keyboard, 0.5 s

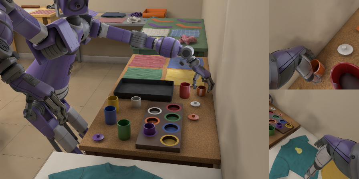R -271 422 700, 0 100 0, 99 0 -17, 96, tips 15 -12 123, 21 106 124, 4 106 125, -13 107 122. L 364 699 1428, 0 100 0, -86 0 50, 65, tips 15 -7 125, 24 -87 125, 7 -87 125, -10 -40 66. Base. Camera 1541, -1 44 90, 100 2 0

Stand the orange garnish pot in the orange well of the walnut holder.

L> x15 thumb 0 -7 0 index 0 9 0 middle 0 9 0
